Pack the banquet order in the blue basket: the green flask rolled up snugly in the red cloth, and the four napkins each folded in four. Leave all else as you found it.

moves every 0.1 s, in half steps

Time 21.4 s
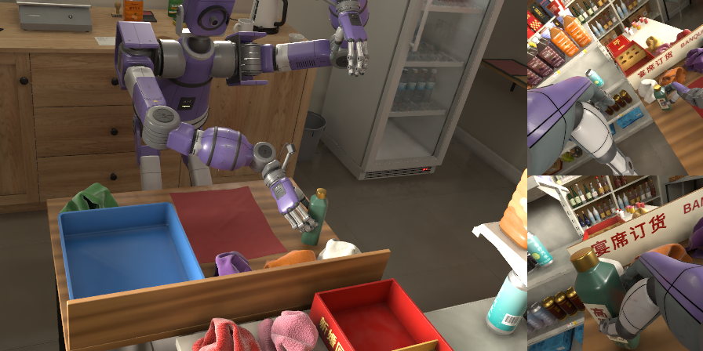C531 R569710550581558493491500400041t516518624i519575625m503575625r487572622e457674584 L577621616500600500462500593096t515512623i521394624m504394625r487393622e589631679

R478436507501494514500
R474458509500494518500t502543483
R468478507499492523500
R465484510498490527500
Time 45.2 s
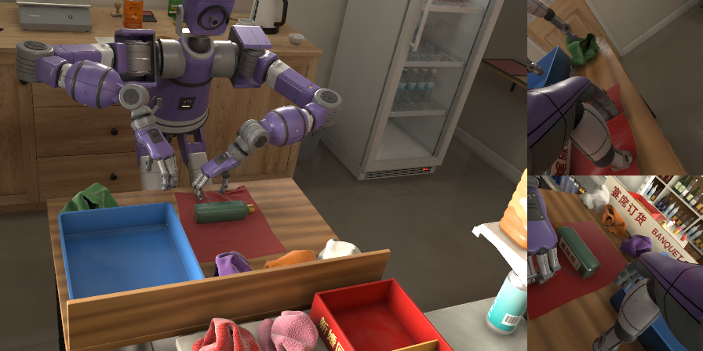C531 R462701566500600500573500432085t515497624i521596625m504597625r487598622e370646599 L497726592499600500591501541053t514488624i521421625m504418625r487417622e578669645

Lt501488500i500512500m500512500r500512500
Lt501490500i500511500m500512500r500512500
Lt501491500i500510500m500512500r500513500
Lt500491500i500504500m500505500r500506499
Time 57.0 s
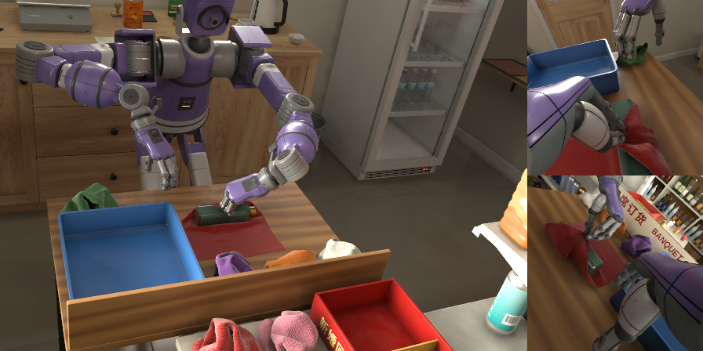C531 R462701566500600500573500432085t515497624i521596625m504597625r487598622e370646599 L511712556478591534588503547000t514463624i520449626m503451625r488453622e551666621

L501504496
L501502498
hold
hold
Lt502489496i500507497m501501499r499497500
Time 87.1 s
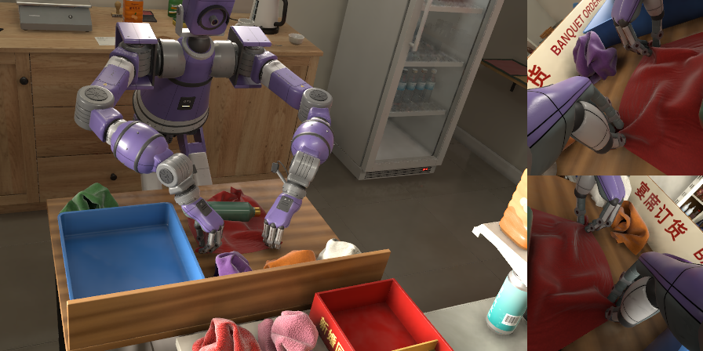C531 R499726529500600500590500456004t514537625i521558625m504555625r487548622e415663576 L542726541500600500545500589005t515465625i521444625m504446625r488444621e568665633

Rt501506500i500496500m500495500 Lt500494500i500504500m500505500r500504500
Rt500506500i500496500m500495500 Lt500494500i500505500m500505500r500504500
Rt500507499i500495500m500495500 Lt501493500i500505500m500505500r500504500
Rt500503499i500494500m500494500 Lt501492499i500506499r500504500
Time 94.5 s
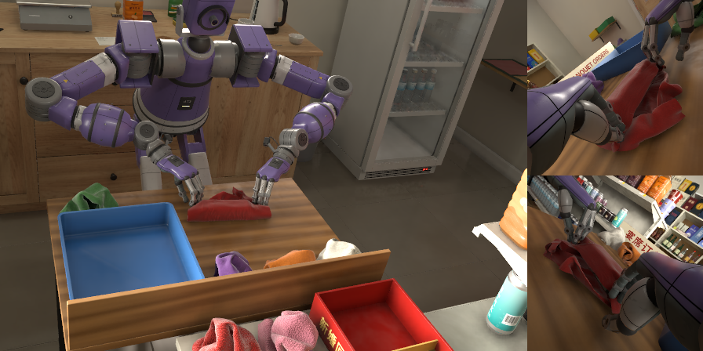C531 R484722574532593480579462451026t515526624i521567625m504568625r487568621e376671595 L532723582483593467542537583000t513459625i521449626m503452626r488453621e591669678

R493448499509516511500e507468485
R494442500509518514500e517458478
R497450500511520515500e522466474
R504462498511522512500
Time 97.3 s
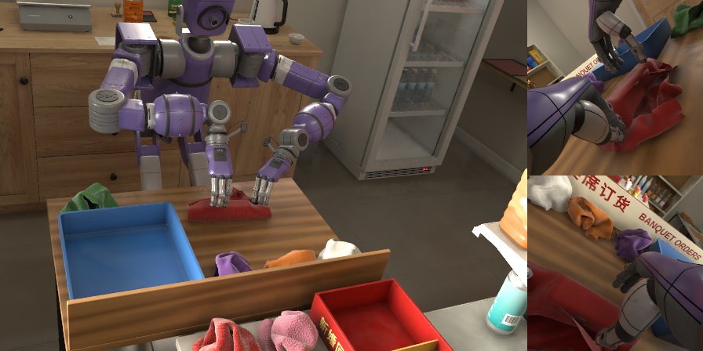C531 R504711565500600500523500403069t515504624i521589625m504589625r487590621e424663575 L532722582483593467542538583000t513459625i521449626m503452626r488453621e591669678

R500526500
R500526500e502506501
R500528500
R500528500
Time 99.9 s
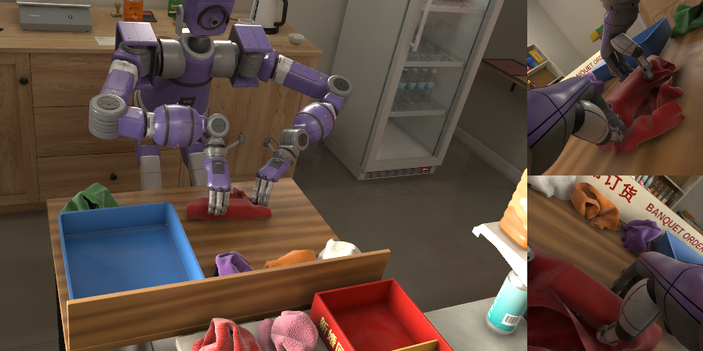C531 R504720565500600500523500403046t516509624i521571626m504570626r487569622e424667576 L532723582483593467542538583000t513459625i521449626m503452626r488453621e591669678

Rt499503500i500497499m500493499r500494500
Rt499502500m500493499r500493499
Rm501493499r500493499
Rt499503500m501493499r500493499
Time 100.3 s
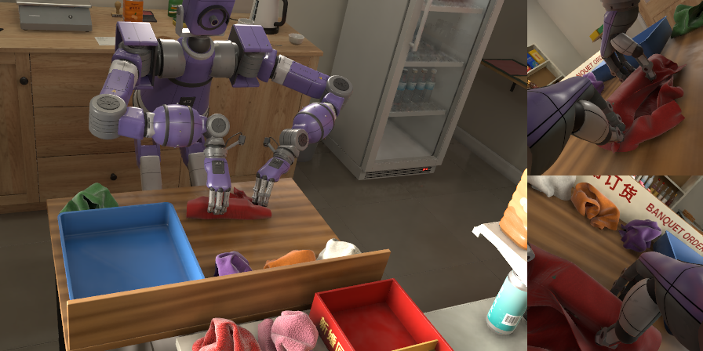C531 R504720565500600500523500403047t516504624i521568625m504565626r487562622e424667576 L532722582483593467542538583000t513459625i521449626m503452626r488453621e591669678

Rt499503500m500493499r500493499
Ri500501500m500492499r500493499
Rm500492498r501493499
Rm501496498r501498499
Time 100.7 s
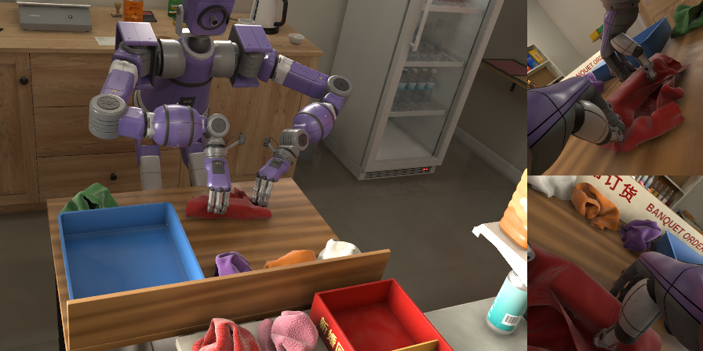C531 R504720565500600500523500403048t517502624i521568625m503561627r487558623e424667576 L532722582483593467542538583000t513459625i521449626m503452626r488453621e591669678

Rt499519500i500493499m501494497r501500499
Rt500533497i499486496m501490495
Rt501543493i499482494m501486494
Ri499482494r500498499
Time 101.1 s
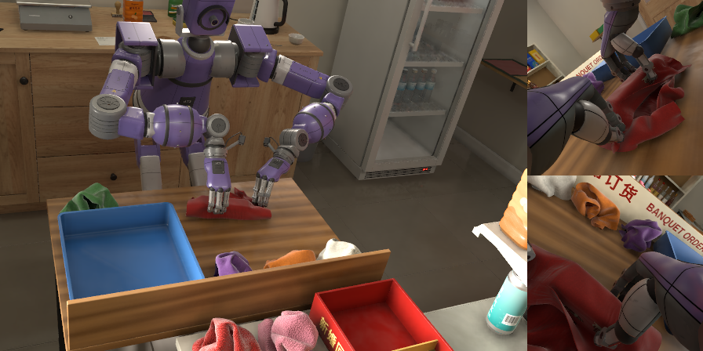C531 R504720565500600500523500403046t517504624i521566625m504563627r487560622e424667576 L532722582483593467542538583000t513459625i521449626m503452626r488453621e591669678

Rt501542492
Rt501542492m500484493r500497499
Rt501543492i500480494m500483493r500495499
Rt501544491i500479493m500482493
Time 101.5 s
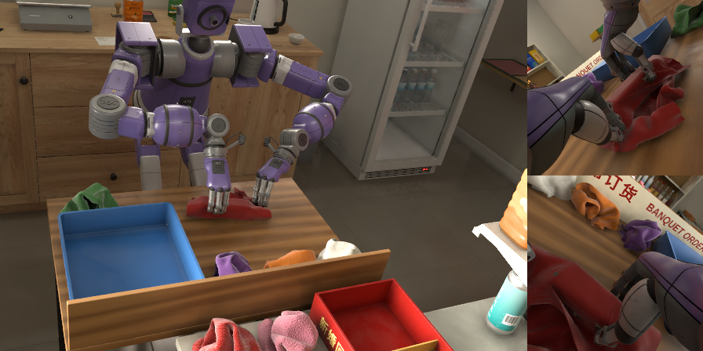C531 R504720565500600500523500403045t517504624i521566625m504563627r487561623e424667576 L532722582483593467542538583000t513459625i521449626m503452626r488453621e591669678

R500498500i500478493m501481493r501493497 L500498500
R500492500t501545490r501492497 L500490500
R500482500i499477492m502481492 L500482500
R501474498t500546490m501480492r501494498 L500478500
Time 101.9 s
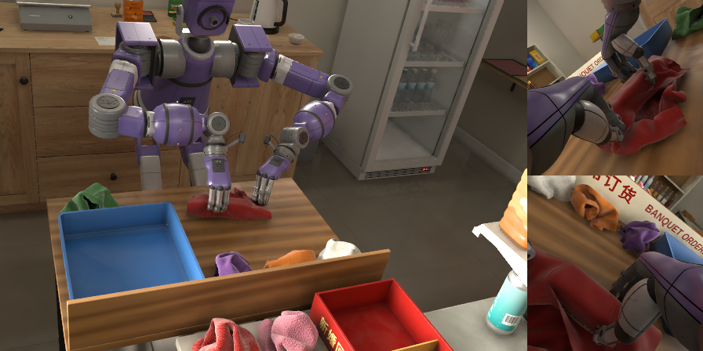C531 R504718565500600500523500403044t519504624i522566626m504562628r487559622e423667576 L532720582483593467542538583000t513459625i521449626m503452626r488453621e591668679

R500472500i498476491 L500476500
R502472501t500547489m501479491 L500474500
R502470501i498476491r501494498 L500474500e503480500
R500470500t500548489m502479490 L500476500
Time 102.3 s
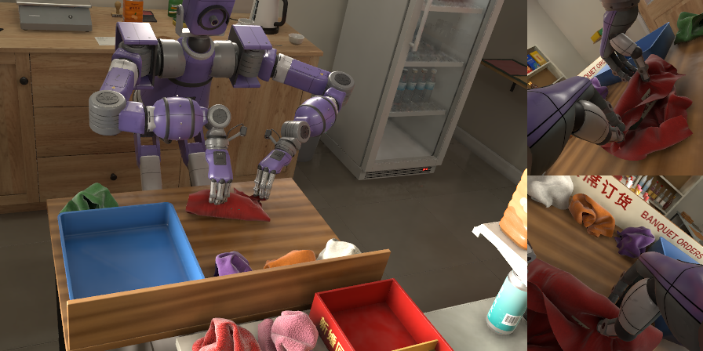C531 R505712565500600499523499403000t518533621i520549620m504548623r488555621e424664576 L532715582483593466542538583000t513459625i521449626m503452626r488453621e592665679

R497476500t500537489i500482494m502481492 L500478500
R500488500i500488496r500498499 L500488500
Rt501519493i498485495m501495499 L500494500
R500500500t501521492i495485495
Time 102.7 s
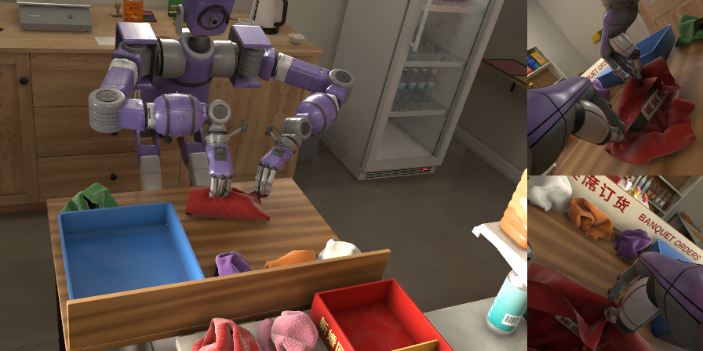C531 R504710565500600500523500403000t518536621i523548623m504542622r488552620e424662575 L532713582483593467542538583000t513459625i521449626m503452626r488453621e592663679

Rt501522491i495484494
Rt501524489i496482492m501495497
Rt502525489i496481491
Rt502525489i497480490
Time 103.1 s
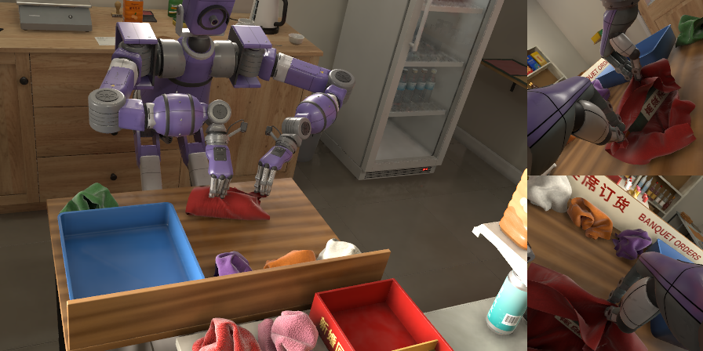C531 R504710565500600500523500403000t517537622i521549625m504541622r488552620e424662575 L532713582483593467542538583000t513459625i521449626m503452626r488453621e592663679

hold
Rt502525488i497479489
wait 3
R499502504500502500500t502526488 L502508501
R496504510500504500500 L502516501
R495506512500504500500 L500520503
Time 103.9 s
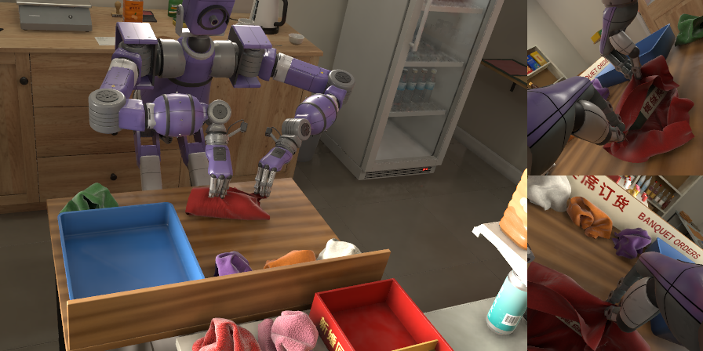C531 R504710566500600500522500402000t517537622i522549625m504541622r488552620e424663575 L532714583483593467542538583000t513459625i521449626m503452626r488453621e592664679

R494506510500504500500e503496500 L499518502
R494506510500504500500 L502518501
R495506512500504500500 L502520501
R495506512502504501500 L502520501
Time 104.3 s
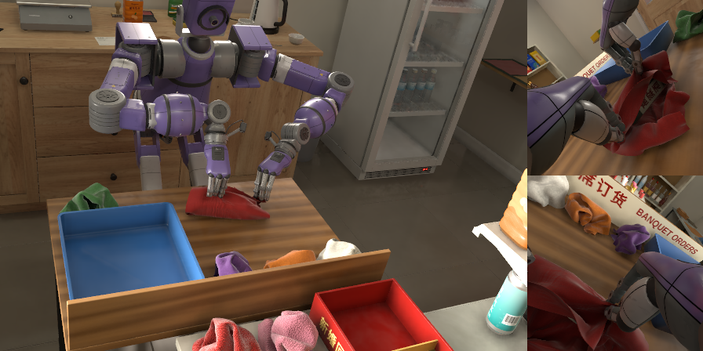C531 R503711568500600500519499402000t517537622i522549625m504542623r488552620e424663575 L532718583483593467542538583000t513459625i521449626m503452626r488453621e592666679

R495506512502504501500 L500520503
R494506510500504500500 L500518503
R494506510500504500500 L500518503
R496504507 L502512501
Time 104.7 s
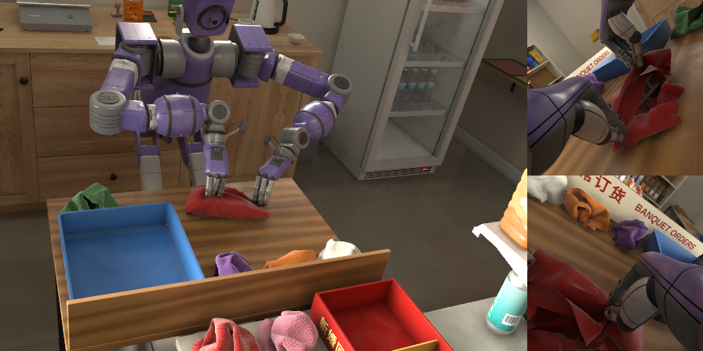C531 R502713571500600500516500401000t517537622i522549625m504542623r488552620e424664575 L532722583483593467542538583000t513459625i521449626m503452626r488453621e591668679

hold
R500500500
L500500500
R498502499t502524489m501496497
R500502497t500512496i498493496m500505501r499508502
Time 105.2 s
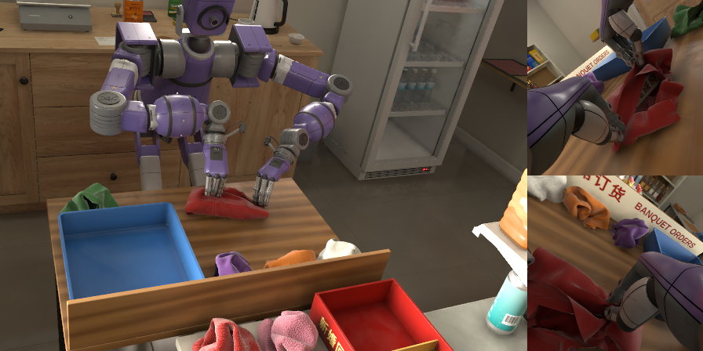C531 R501713571500600500516500401000t517537622i522549625m505543623r488552620e424664576 L533722583483593467542538583000t513459625i521449626m503452626r488453621e591668679

R501502496t498487502i500523503m499529504r499520503
R503500497t498469503i500536501m499539503r500531502
R503498497t499464503i500537500m500538501
R502498494t500478501r501514500
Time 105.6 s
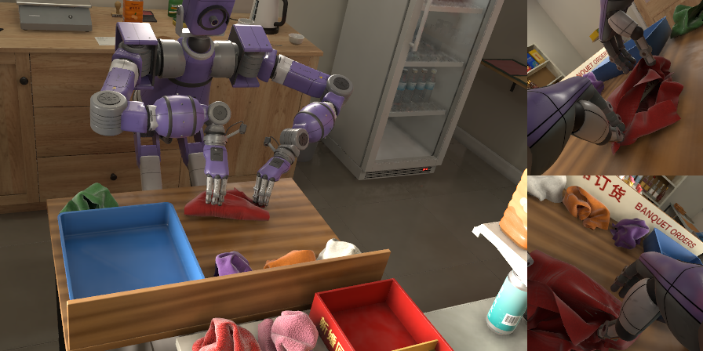C531 R502713570500600500516500401061t515508625i521585626m504584626r488583622e424664576 L533723583483593467542538583000t513459625i521449626m503452626r488453621e591668679

Rt500492499i500508498r500509499
R501500496
R501500496
R502500494
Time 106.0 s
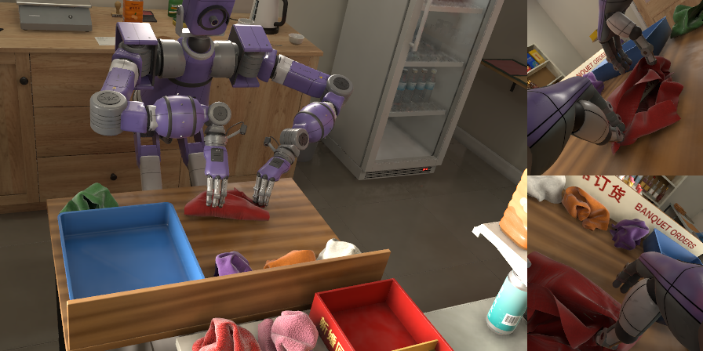C531 R502713569500600500516500401069t515504624i521589625m504589626r488590621e424664576 L533722583483593467542538583000t513459625i521449626m503452626r488453621e591668679

hold
R503500497
R501500496
R502500494
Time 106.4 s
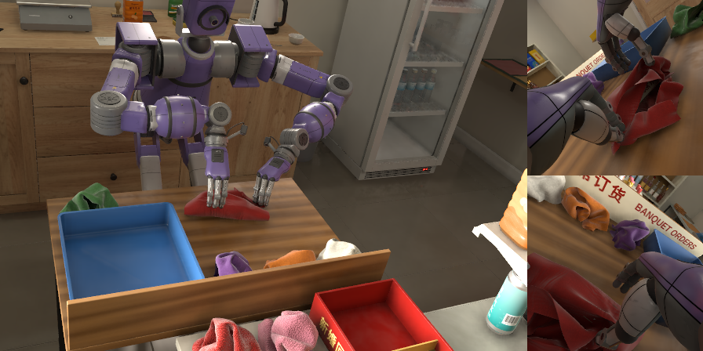C531 R503713568500600500516500401069t515504624i521589625m504589626r488590621e425664576 L533722583483593467542538583000t513459625i521449626m503452626r488453621e591668679

R502500494
hold
R501498496
hold
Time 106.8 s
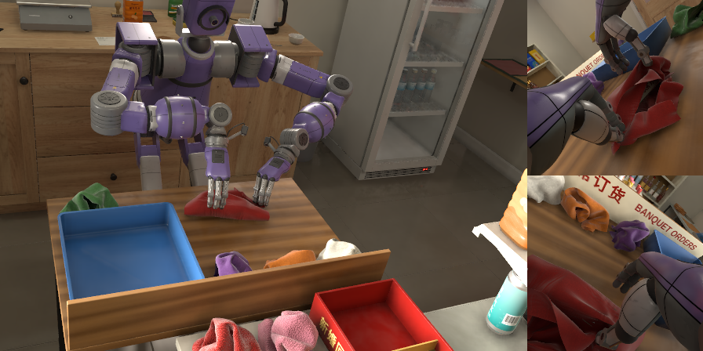C531 R503713567500600500516500401069t515504624i521589625m504589626r488590621e425664576 L533722583483593467542538583000t513459625i521449626m503452626r488453621e591668679

hold
hold
R502510501
R502518501
R503522500
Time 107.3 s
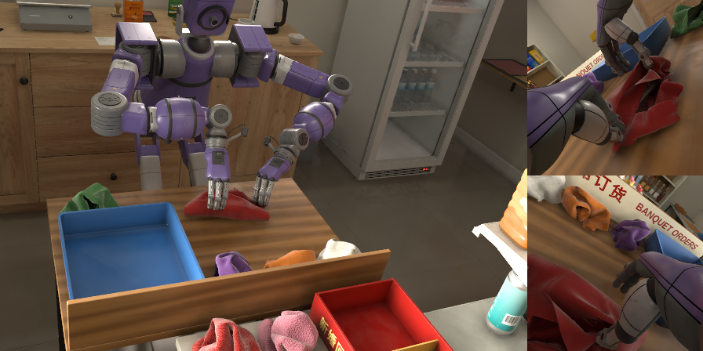C531 R503714567500600500516500401069t515504624i521589625m504589626r488590621e425665576 L533722583483593467542538583000t513459625i521449626m503452626r488453621e591668679

R503520500
R504522501
R504522501
R504522501
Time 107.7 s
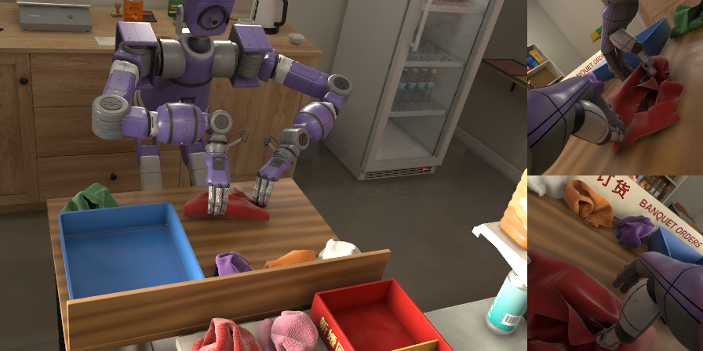C531 R504719567500600500516500401069t515504624i521589625m504589626r488590621e426668576 L533722583483593467542538583000t513459625i521449626m503452626r488453621e591668679

R502520501e504504501
R502522501
R503518500
R502514501
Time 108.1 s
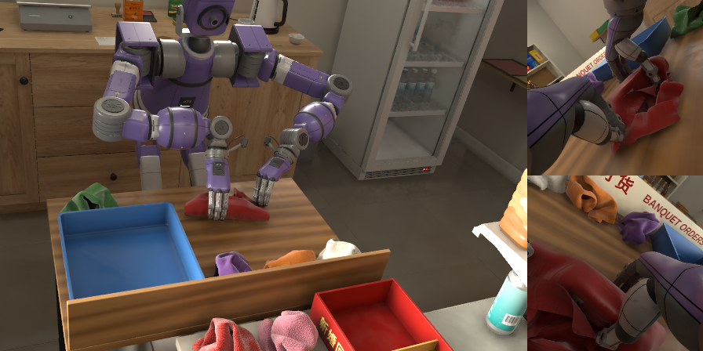C531 R504723568500600500516500401069t515504624i521589625m504589626r488590621e426669576 L533722583483593467542538583000t513459625i521449626m503452626r488453621e591668679

hold
hold
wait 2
Rt500506500i500493500m500495499r500495500
hold
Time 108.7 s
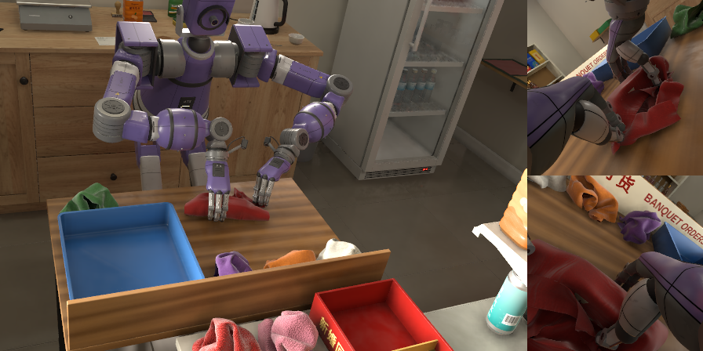C531 R504724568500600500516500401067t515505624i521588625m504588625r488589621e426669576 L533722583483593467542538583000t513459625i521449626m503452626r488453621e591668679

Rt500506500i500494500m500495500r500495500
Rt500505500i500494500m500495500r500495500
Rt500505500i500495500m500495500r500495500
Rt500505500i500495500m500495500r500495500
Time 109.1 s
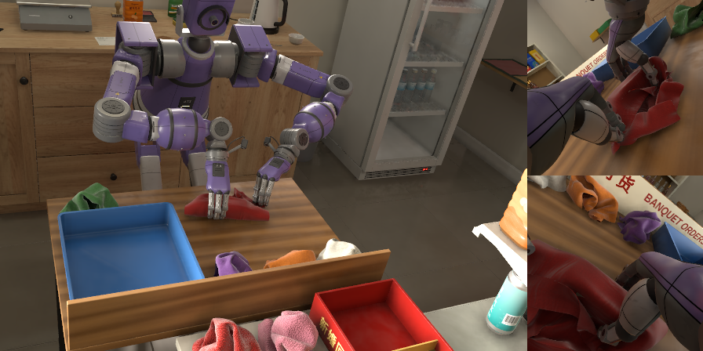C531 R504724568500600500516500401053t515511624i521579625m504581625r488582621e426669576 L533722583483593467542538583000t513459625i521449626m503452626r488453621e591668679

Rt500505500i500495500m500495500r500495500
Rm500496500r500495500
Rt500505500i500496500m500496500r500495500
Ri500495500m500496500r500495500
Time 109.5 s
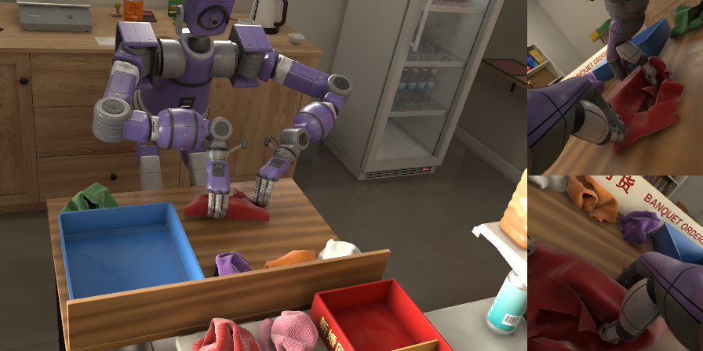C531 R504724568500600500516500401047t515513624i521576625m504575625r488576622e426669576 L533722583483593467542538583000t513459625i521449626m503452626r488453621e591668679

Rm500496500r500495500
Rt500501500m500495500r500495500
Ri500494500m500495500r500495500
Rm500495500r500495500
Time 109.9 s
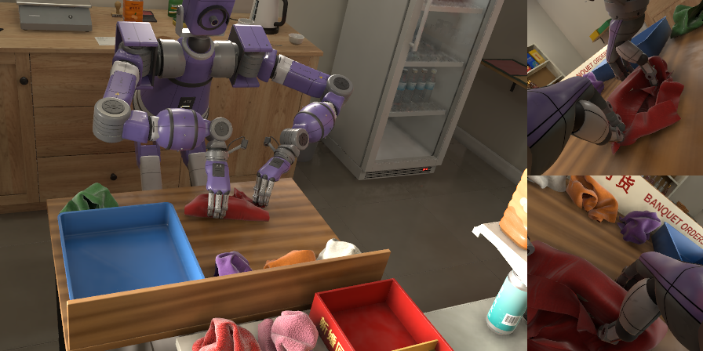C531 R504724567500600500516500401047t515511625i521574626m504572626r488571622e426669576 L533722583483593467542538583000t513459625i521449626m503452626r488453621e591668679

Rt500502500i500494500m500494500r500495500
Ri500493500m500494500r500494500
Rt499503500i500493499m500493499r500494499
Rt499503500i500492499m500493499r500493499
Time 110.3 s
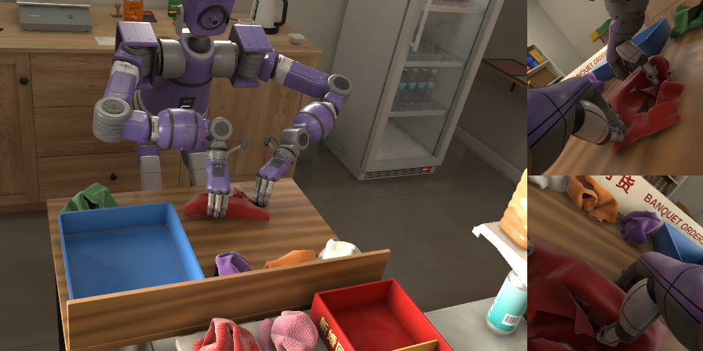C531 R504724567500600500516500401047t516507625i521570626m504568626r487566622e426669576 L533722583483593467542538583000t513459625i521449626m503452626r488453621e591668679

Rt499503500i500492499m500493499r500493499
Rt499502500m500493499
Rt499503500i499493499m500493499r500494500
Rt499503500i499492499m500493499r500494500
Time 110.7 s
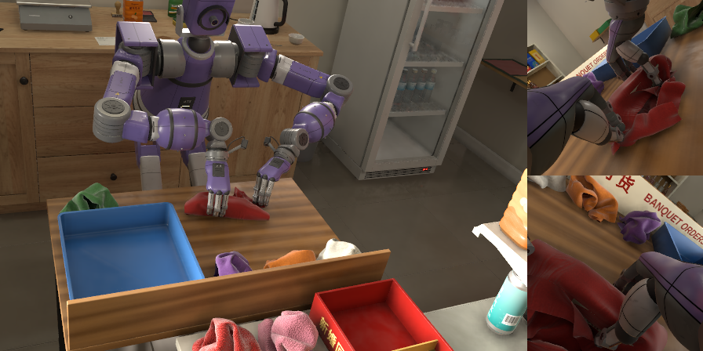C531 R504724567500600500516500401047t516502624i521566626m504563626r487561622e426669576 L533722583483593467542538583000t513459625i521449626m503452626r488453621e591668679

Rm500493499r500493499
Rt499504500i500492499m500492499r501492499
Rt499504500i500497499m500492499r501492499
Rt499513501i500493498m501495498r501496498
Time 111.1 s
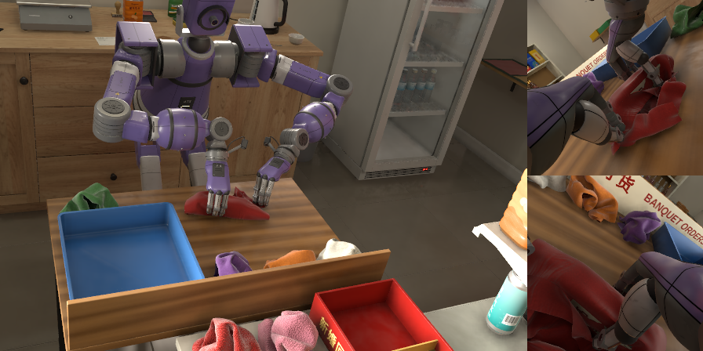C531 R504724568500600500516500401047t517499624i521563626m503560627r487557623e426669576 L533722583483593467542538583000t513459625i521449626m503452626r488453621e591668679

Rt499532498i499484494m501491495r501495498
Rt501548492i499476490m501487492r501495497
Rt501552490i499474488m501485492r501491496
Rr501491496
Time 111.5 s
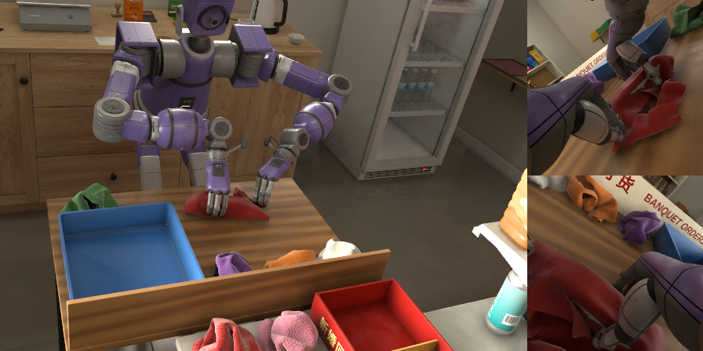C531 R504724568500600500516500401045t518501624i522563626m503560626r487557623e426669576 L533722583483593467542538583000t513459625i521449626m503452626r488453621e591668679

Ri498473488
Rt500551489
Rt500552489i500472488m501484492
hold
